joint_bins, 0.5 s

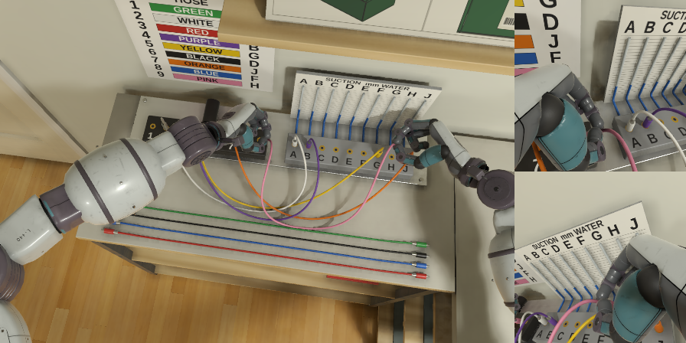R joints 110 53 -72 75 122 -40 21, 942 -252 142, -1 85 -53, 100 1 0, 0, tips 22 49 134, 28 65 137, 9 56 78. L joints 131 38 -103 85 86 -34 65, 931 49 88, -4 -59 -80, -100 -2 6, 0, tips 20 -49 134, 27 -65 137, 9 -55 80. Torso joints 293. Base. Camera 478 -9 1094, 34 6 -94, 16 -99 -1

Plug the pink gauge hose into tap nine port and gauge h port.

128 128 128 128 128 128 128 0 128 128 128 128 128 128 128 128 128 128 128 128 128 128 128 128 0 129 127 128 129 129 128 128 127 127 128 128 128 128
